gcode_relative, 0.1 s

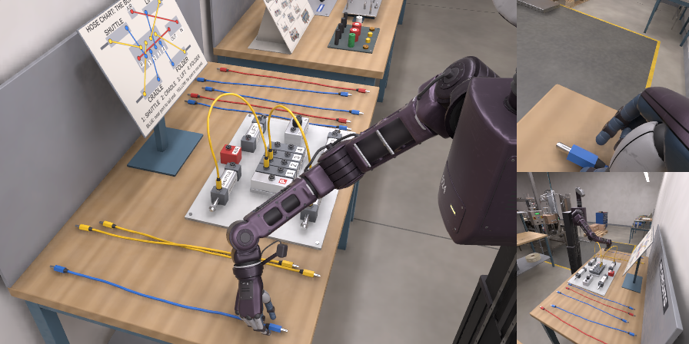R 411 -18 882, -43 4 -90, 25 97 -7, 15, tips 12 20 105, 13 58 105, 6 37 62, -8 34 56, -18 33 50. Base. Camera 400 625 1839, 4 -77 -64, -100 -5 -1

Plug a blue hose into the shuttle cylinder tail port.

G91 G1 X-2.1 Y0.1 Z-5.4 A0.1 B0.1 C-0.4 S14.8
